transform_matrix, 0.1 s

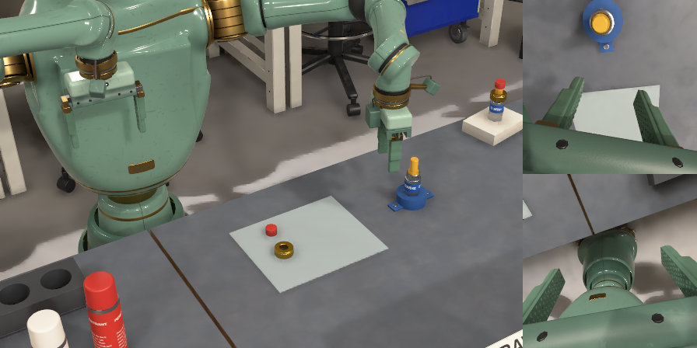R 399 -100 254, 0 0 -100, 0 -100 0, 110. L 527 403 136, 0 1 -100, 97 -23 0, 58. Base. Camera 1660 -308 1004, -77 30 -56, 39 92 -3
right matrix: 1.000 0.000 -0.002 0.399 0.000 -1.000 -0.001 -0.100 -0.002 0.001 -1.000 0.254; gripper: 0.110
left matrix: 0.232 0.973 0.004 0.527 0.973 -0.232 0.009 0.403 0.010 0.002 -1.000 0.136; gripper: 0.058
base: 0.000 0.000 0.000

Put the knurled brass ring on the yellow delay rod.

right matrix: 1.000 0.000 -0.001 0.399 0.000 -1.000 0.000 -0.100 -0.001 0.000 -1.000 0.255
left matrix: 0.249 0.968 0.000 0.536 0.968 -0.249 0.001 0.346 0.001 0.000 -1.000 0.121
